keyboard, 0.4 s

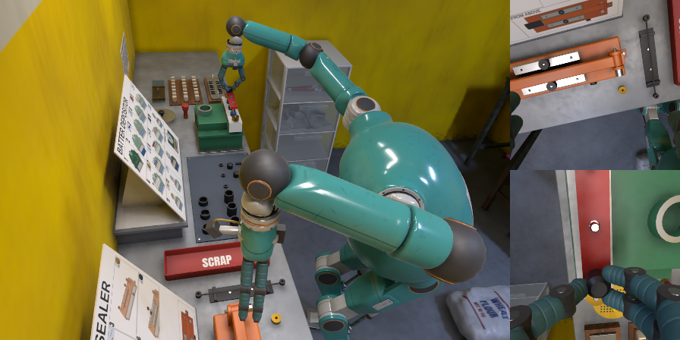R -53 670 1340, -6 100 -2, -98 -6 -20, 10, tips 0 -14 144, 12 14 146, -12 13 146. L 35 561 392, 0 100 0, 8 0 100, 126, tips 0 75 145, 12 -74 147, -12 -74 147. Base. Camera 862, 4 63 78, 100 -7 0

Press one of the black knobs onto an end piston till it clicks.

R> f5 x10
